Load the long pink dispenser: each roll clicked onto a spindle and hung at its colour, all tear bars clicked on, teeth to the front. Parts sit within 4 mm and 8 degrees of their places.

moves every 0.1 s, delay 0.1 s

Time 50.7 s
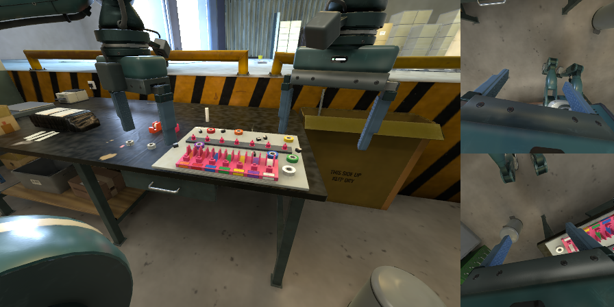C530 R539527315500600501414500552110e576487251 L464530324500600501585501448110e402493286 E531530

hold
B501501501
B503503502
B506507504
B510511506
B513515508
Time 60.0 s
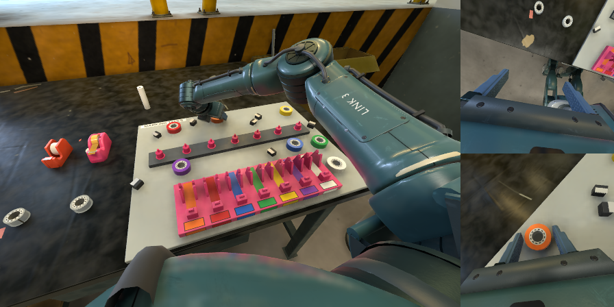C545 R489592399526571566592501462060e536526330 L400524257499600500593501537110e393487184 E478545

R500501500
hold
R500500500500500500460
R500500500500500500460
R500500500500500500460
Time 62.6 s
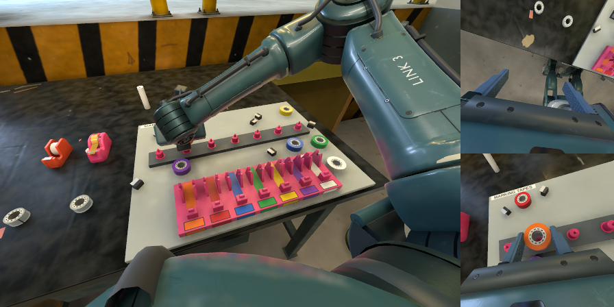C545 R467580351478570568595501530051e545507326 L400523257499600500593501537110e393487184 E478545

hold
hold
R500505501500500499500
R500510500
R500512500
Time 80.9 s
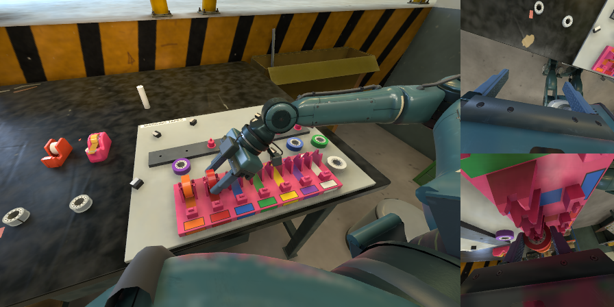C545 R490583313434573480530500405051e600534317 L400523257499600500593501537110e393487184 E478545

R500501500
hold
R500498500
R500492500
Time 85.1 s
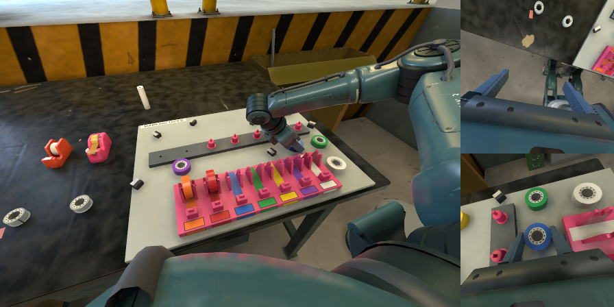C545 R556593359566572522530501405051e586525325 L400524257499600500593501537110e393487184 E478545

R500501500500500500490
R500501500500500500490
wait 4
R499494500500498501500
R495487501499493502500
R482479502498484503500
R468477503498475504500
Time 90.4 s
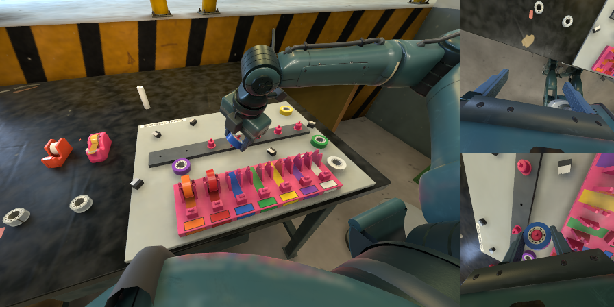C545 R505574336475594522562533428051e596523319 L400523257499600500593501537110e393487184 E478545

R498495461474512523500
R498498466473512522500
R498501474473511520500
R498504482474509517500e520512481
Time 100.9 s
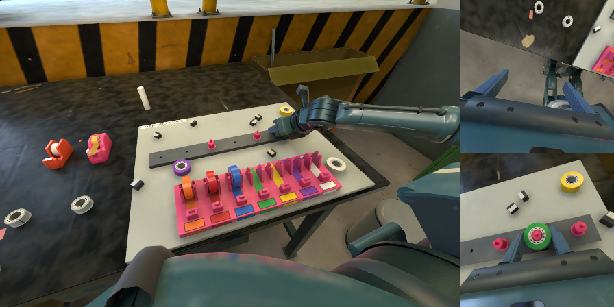C545 R543587375477570568595502530051e618537298 L400524257499600500593501537110e393488184 E478545

R495486490488508512500
R491490482482512518500
R487489474477515522500
R484488467475517522500
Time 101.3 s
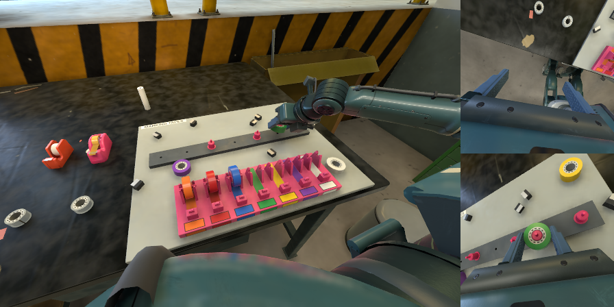C545 R540582368469579554595530511051e619536297 L400524257499600500593501537110e393488184 E478545

R482488462474517521500
R481489459474517519500
R480489457473518518500
R479490457472518516500
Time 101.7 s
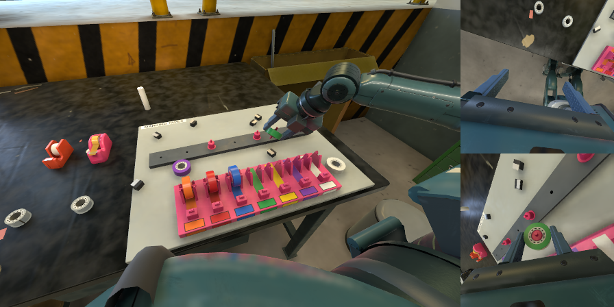C545 R532577351457584532581552472051e620535295 L400524257499600500593501537110e393488184 E478545

R479490457471518514500
R479492458471517513500
R480493461470518512500
R483496464468518510500
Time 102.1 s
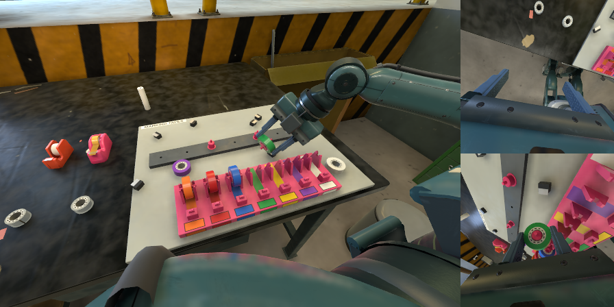C545 R523573333445583508558545432051e620535295 L400524257499600500593501537110e393488184 E478545

R485498469467518509500
R489500476468517507500
R492502484470515506500
R496504492478510504500
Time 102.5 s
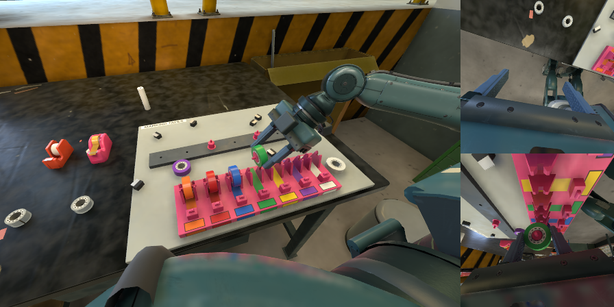C545 R518573322435574483533508406051e620535295 L400524257499600500593501537110e393488184 E478545

R498504497487506502500
R500502499494503500500
R500500499498501500500
hold
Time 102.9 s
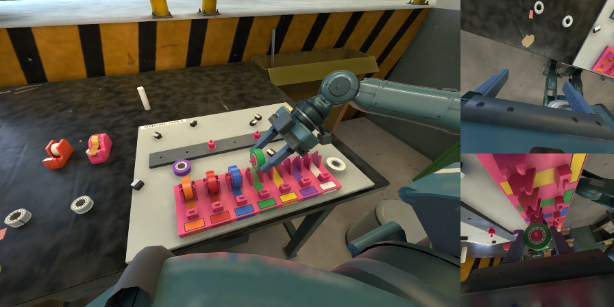C545 R518574322434572480530500404051e620536296 L400524257499600500593501537110e393488184 E478545

hold
R500504501501500499500
R500508501501500498500
R500512500
R500514500
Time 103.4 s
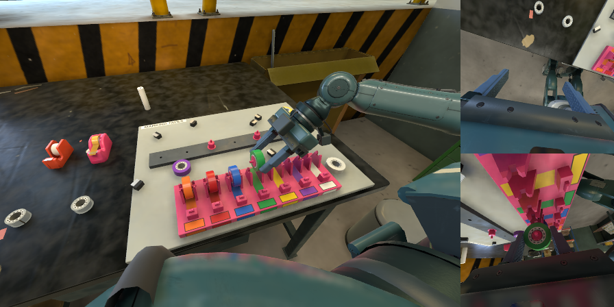C545 R518577322435573480530501404051e620536296 L400524257499600500593501537110e393488184 E478545

R500515500
R501514500
R501512500
R500509500
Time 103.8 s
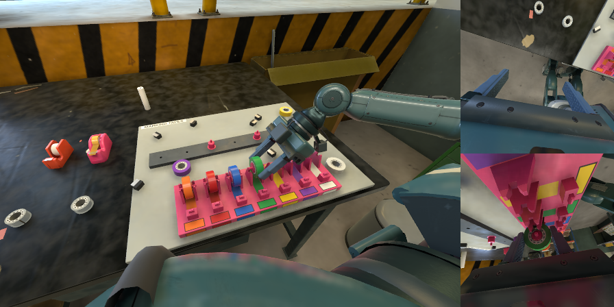C545 R518582322435573480530501405051e620537296 L400524257499600500593501537110e393488184 E478545

R500507500
R500504500
R500502500
hold
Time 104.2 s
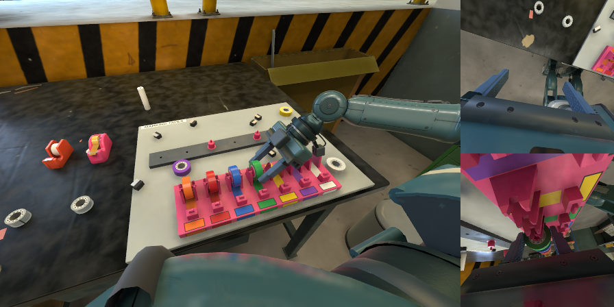C545 R518584322435573480530501404051e619537296 L400524257499600500593501537110e393488184 E478545

hold
R500501500500500500516
hold
R500500500
hold
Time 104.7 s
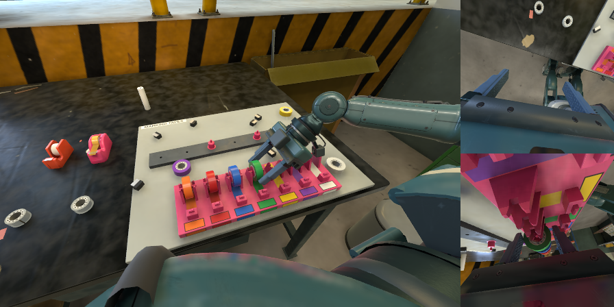C545 R518585322435573480530501404067e619537296 L400524257499600500593501537110e393488184 E478545

R500495500
R500488500
R500474502502499499500
R502458506505498497500
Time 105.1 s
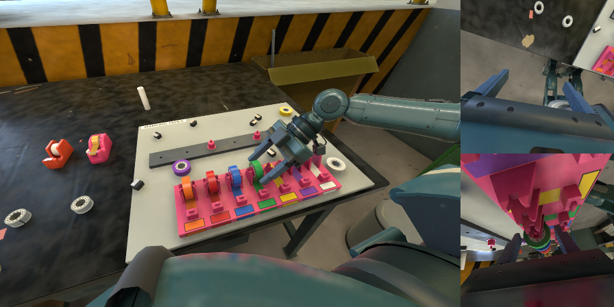C545 R518581322435573480530501404067e620537296 L400524257499600500593501537110e393488184 E478545

R507453516511496493500
R514460531518494487500
R520475545522492484500
R524489554522491484500
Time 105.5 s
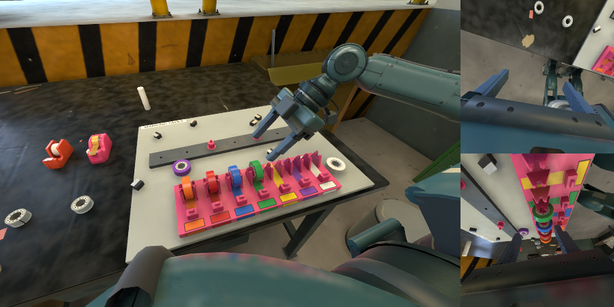C545 R522564331446584492537515408067e616533301 L400524257499600500593501537110e393488184 E478545

R527500558521490484500e488493514
R527507559519491484500
R528512561518491484500
R528516561517492483500
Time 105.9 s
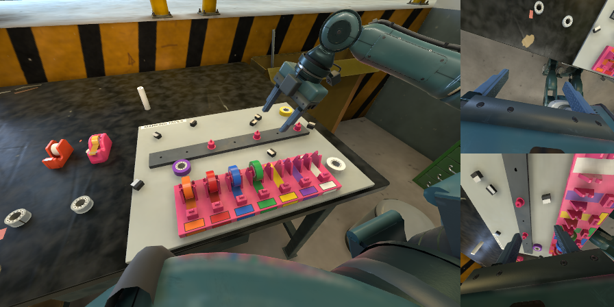C545 R533563355466593512553530421067e611532307 L400524257499600500593501537110e393488184 E478545

R529519561516492483500
R528522560516491483500
R528524560516491482500
R528525559516491481500e485502513
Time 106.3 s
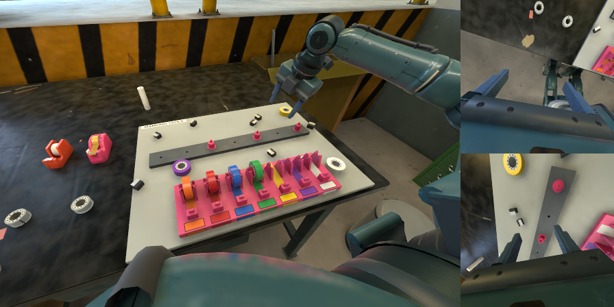C545 R545571380486594531570532436067e605533313 L400524257499600500593501537110e393488184 E478545

R527525557515491479500
R526525554516491477500
R523525548516490475500
R518521538516490475500
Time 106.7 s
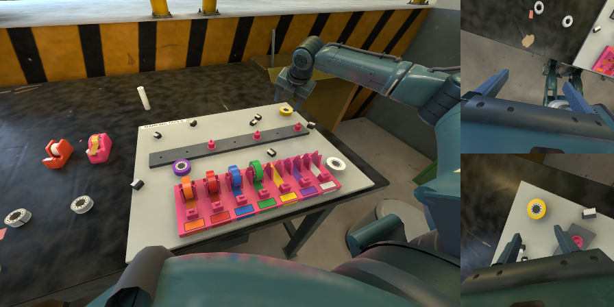C545 R555580403508586550585521451067e598535318 L400524257499600500593501537110e393488184 E478545

R512515526514492477500
R506510514510494483500
R502505505505497491500
hold
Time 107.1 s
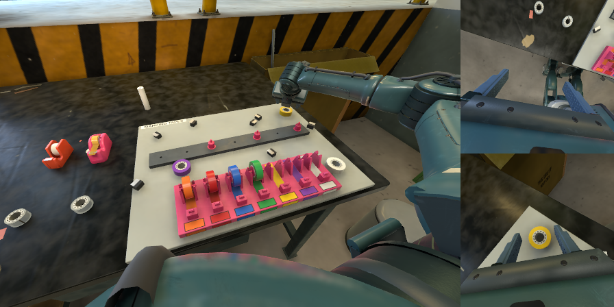C545 R560585413525571565592503461067e595537321 L400524257499600500593501537110e393488184 E478545

hold
hold
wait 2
R501501500500500499500
hold
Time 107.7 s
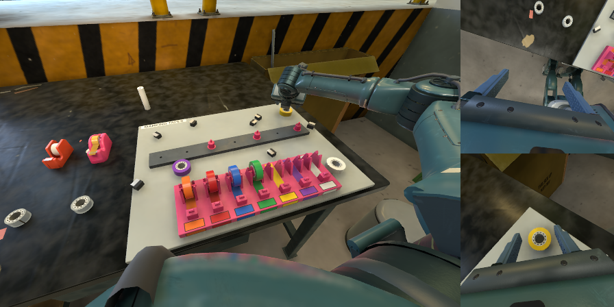C545 R560586413526571566592501462067e595537321 L400524257499600500593501537110e393488184 E478545

hold
hold
R499504500
R499509500
R500514500
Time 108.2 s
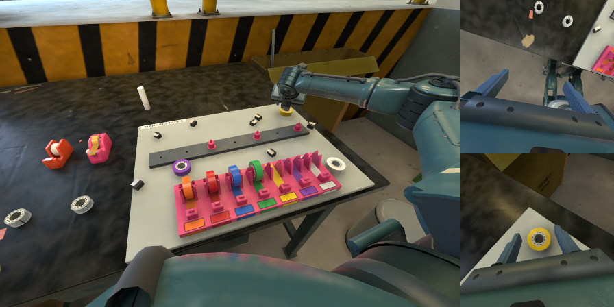C545 R560587413527571566592501462067e594538321 L400524257499600500593501537110e393488184 E478545

R500514500500500500493
R500512500
R500508500
R501504500
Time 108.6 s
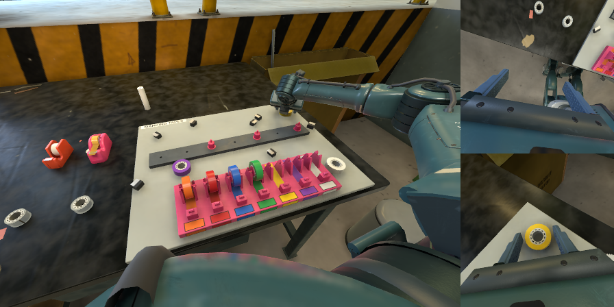C545 R560592413527571566592501462060e594540321 L400524257499600500593501537110e393488184 E478545

hold
hold
R500500500500500500460
R500500500500500500460
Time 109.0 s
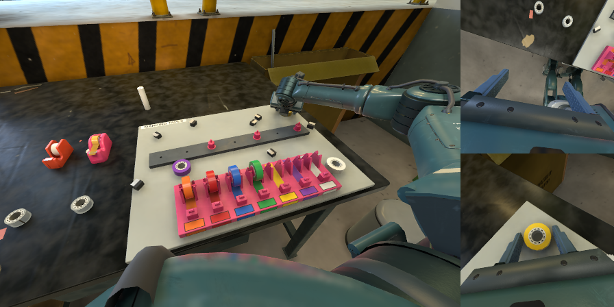C545 R560593413527570566592501462057e594540321 L400524257499600500593501537110e393488184 E478545

R500501500500500500460
R500501500500500500490
R500501500500500500490
R500501500499500500490
hold
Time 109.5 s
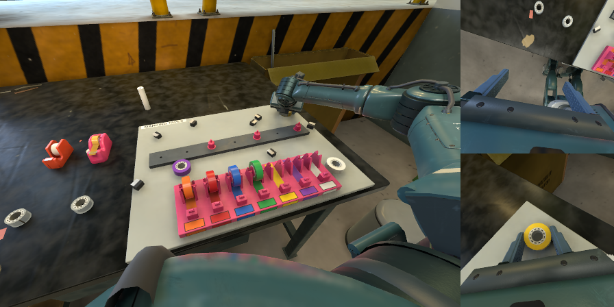C545 R560593413527571566592501462051e594540321 L400524257499600500593501537110e393488184 E478545

R500501500500500500500
hold
hold
hold
R498496498499497500500
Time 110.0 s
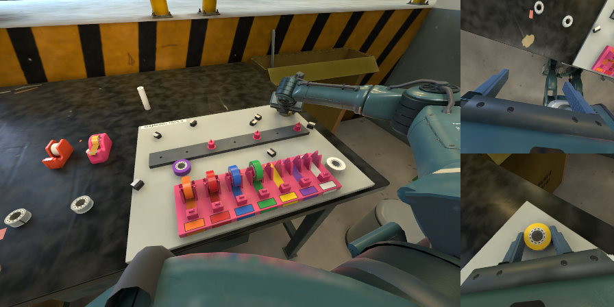C545 R560593413527570566592501462051e594540321 L400524257499600500593501537110e393488184 E478545

R494492493498492500500
R484486481497485501500
R473483468497478501500e523488485
R464481458498476501500
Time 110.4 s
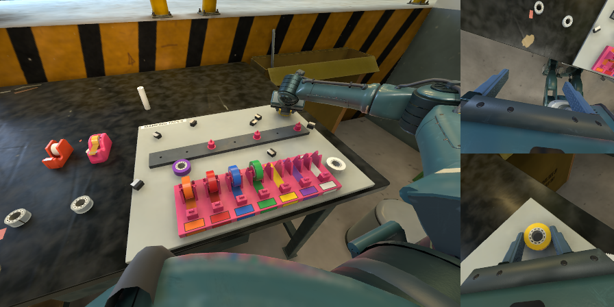C545 R555589407516572567597500476051e600537317 L400524257499600500593501537110e393487184 E478545

R458482451498475501500
R456483449500476501500
R456485448502476501500
R459488451503480501500
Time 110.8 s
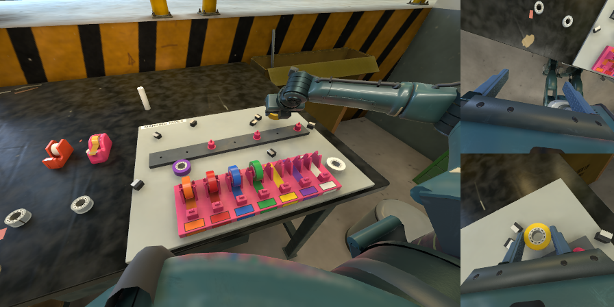C545 R538582387492573568599501511051e608535310 L400524257499600500593501537110e393488184 E478545

R462492455503484501500
R471499467502490501500
R483504480
R492505491
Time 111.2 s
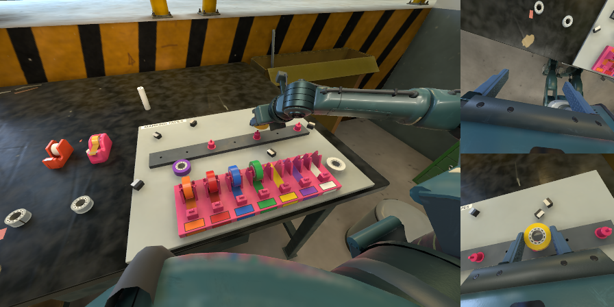C545 R525580371478570568595501531051e608536310 L400524257499600500593501537110e393488184 E478545

hold
hold
hold
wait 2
R500499501
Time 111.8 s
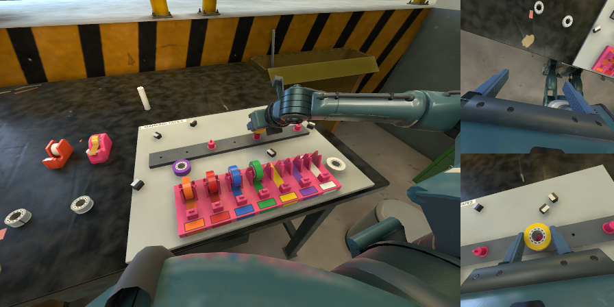C545 R524581369478570568595501530051e608536310 L400524257499600500593501537110e393488184 E478545

hold
R500499500
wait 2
R501505499
R501510499
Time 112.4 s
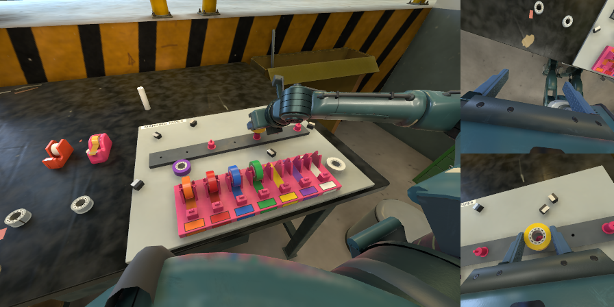C545 R524580369478570568595501530051e608536310 L400524257499600500593501537110e393488184 E478545

R501512499
R500512500
R500512500
R500513500
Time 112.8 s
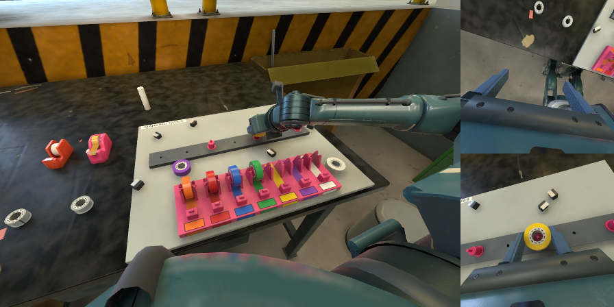C545 R524585369478570568595501530051e608538310 L400524257499600500593501537110e393488184 E478545

R500514500
R500516500
R500516500e498502502
R501519499e498502502
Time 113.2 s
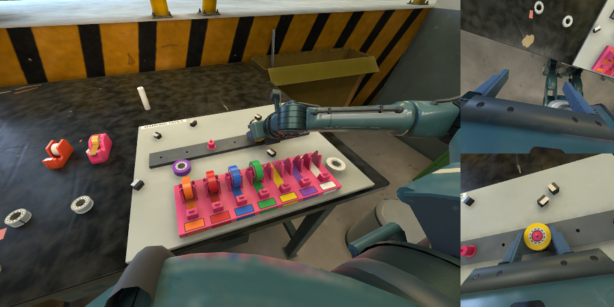C545 R524590370477569569595501531051e607539311 L400524257499600500593501537110e393488185 E478545

R501519499
hold
hold
hold
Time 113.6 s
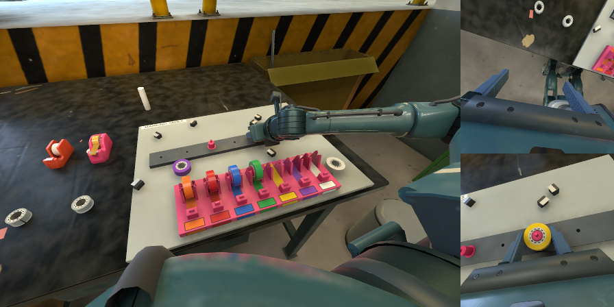C545 R524590370477567570595501530051e607539311 L400524257499600501593500537110e393488185 E478545

R501511499
R501503499
R501492499
R501483499497501501500
R500479497494504506500
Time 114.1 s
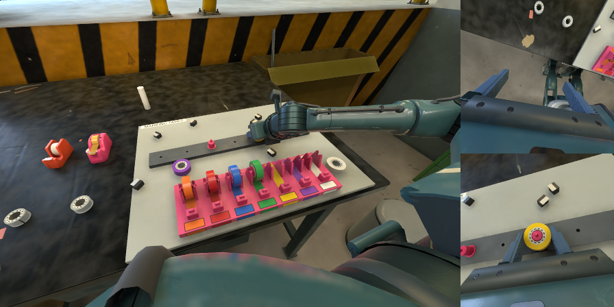C545 R524588369477570568595501530051e608537310 L400524257499600500593501537110e393487184 E478545

R501484493489507512500
R503487486482511518500
R505487479478515522500
R505487473475517522500
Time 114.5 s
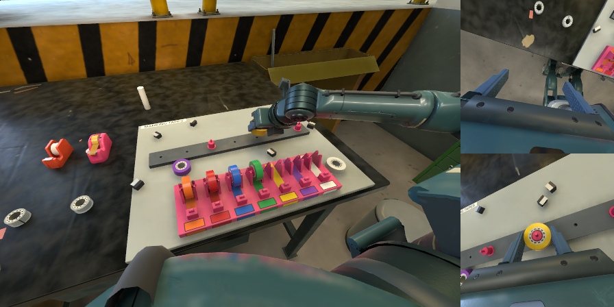C545 R525581365470577556596525516051e612535306 L400524257499600500593501537110e393487184 E478545

R505488470474517521500
R506488467473517519500
R506489464472518518500
R506491464471518516500
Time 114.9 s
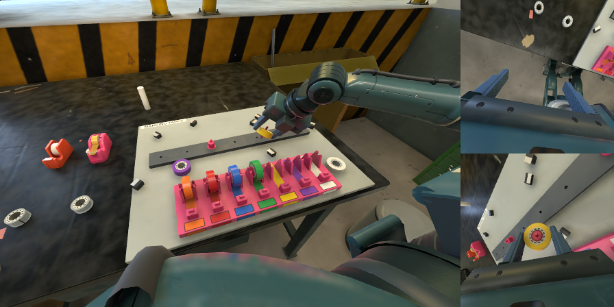C545 R527576352458584535583551478051e618534298 L400524257499600500593501537110e393487184 E478545

R506492464470518515500
R506494465469518513500
R506496467469518511500
R505498470467518510500
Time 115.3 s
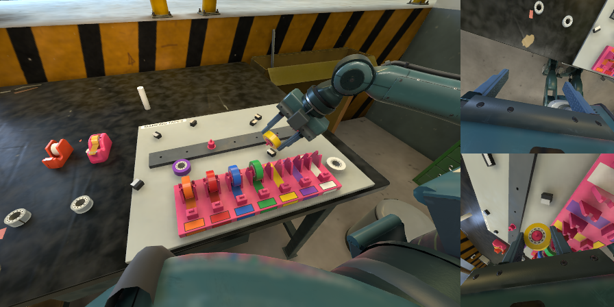C545 R530572337446584510561547436051e623535290 L400524257499600500593501537110e393487184 E478545

R504500475468517509500
R503502482468516507500
R502504488471514505500
R501504493479510503500
